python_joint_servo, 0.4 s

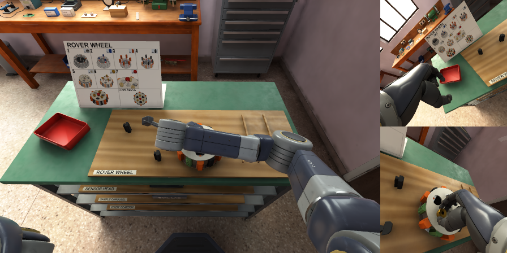R joints 4 58 -81 94 22 -112 105, 449 5 95, 0 0 -100, 87 -50 0, 18, tips 15 31 124, 23 65 125, 6 64 124, -10 40 60, -21 40 54. L joints 93 69 -41 99 77 -102 -10, 357 500 303, 0 0 -100, -100 0 0, 25, tips 15 -19 125, 15 -75 126, 6 -44 75, -10 -40 66, -21 -39 59. Torso joints 603. Base. Head 0 52. Camera 108 2 637, 61 0 -79, 0 -100 0
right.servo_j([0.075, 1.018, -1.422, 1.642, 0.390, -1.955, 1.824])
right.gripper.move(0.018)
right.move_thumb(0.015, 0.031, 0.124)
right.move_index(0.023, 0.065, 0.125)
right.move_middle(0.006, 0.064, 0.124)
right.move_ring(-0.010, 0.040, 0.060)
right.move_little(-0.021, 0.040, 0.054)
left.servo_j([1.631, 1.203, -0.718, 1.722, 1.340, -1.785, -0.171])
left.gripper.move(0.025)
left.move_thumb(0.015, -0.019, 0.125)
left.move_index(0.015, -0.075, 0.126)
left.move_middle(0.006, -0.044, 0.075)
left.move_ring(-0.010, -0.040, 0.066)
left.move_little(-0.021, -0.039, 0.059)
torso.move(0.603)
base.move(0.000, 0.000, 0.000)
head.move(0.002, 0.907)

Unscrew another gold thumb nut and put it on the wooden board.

right.servo_j([0.319, 1.076, -1.579, 1.813, 0.449, -1.582, 1.406])
right.gripper.move(0.003)
right.move_thumb(0.017, 0.051, 0.117)
right.move_index(0.022, 0.056, 0.122)
right.move_middle(0.006, 0.056, 0.121)
right.move_ring(-0.010, 0.041, 0.057)
right.move_little(-0.021, 0.041, 0.051)
left.servo_j([1.631, 1.201, -0.720, 1.722, 1.338, -1.783, -0.171])
head.move(0.003, 0.907)
